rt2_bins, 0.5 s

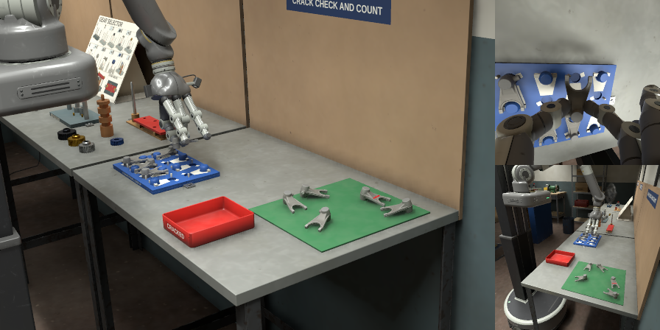R 467 278 87, -1 -31 -95, 6 -95 31, 18, tips 0 -23 175, 30 102 174, 0 19 178, -30 98 176. Base. Camera -252 -1370 652, 46 82 -34, 86 -50 -5

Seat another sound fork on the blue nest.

0 120 157 96 179 110 128 250 128 128 128 128 128 128 128 128 128 128 128 128 128 128 128
